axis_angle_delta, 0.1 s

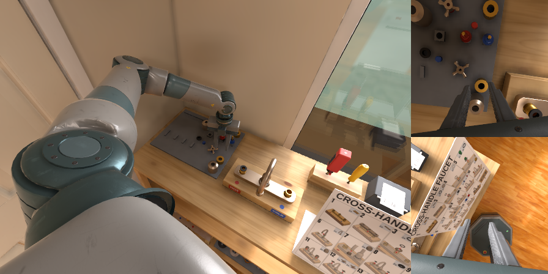R 463 -276 407, 0 0 -100, -82 -58 -1, 40. L 550 427 107, 0 0 -100, 53 -85 0, 39. Base. Head 47 48. Camera 109 58 815, 45 49 -75, 73 -68 0

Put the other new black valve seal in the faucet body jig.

right position: 0.0 0.0 0.0
left position: 0.4 7.3 -1.4; rotation: 0.12 -0.10 0.99 3.0
base: 0.0 0.0 0.0
